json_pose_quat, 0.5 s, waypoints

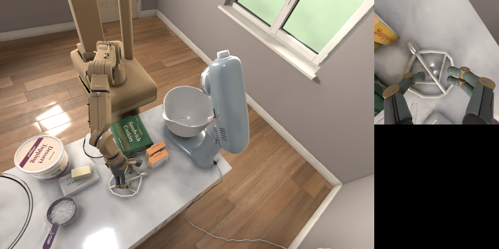R 513 -160 953, 40 13 -91, 72 -66 22, 35, tips 0 -26 109, 10 24 109, -10 24 109. Camera 753 -235 1707, -36 46 -81, 59 78 19
{"arm": {"position": [0.513, -0.160, 0.953], "rotation": [0.025, 0.885, 0.413, 0.214], "gripper": 0.035, "thumb": [0.000, -0.026, 0.109], "index": [0.010, 0.024, 0.109], "middle": [-0.010, 0.024, 0.109]}}

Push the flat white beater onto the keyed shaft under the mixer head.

{"arm": {"position": [0.515, -0.108, 0.934], "rotation": [-0.032, 0.771, 0.599, 0.215], "gripper": 0.034, "thumb": [0.000, -0.025, 0.109], "index": [0.010, 0.023, 0.109], "middle": [-0.010, 0.023, 0.109]}}
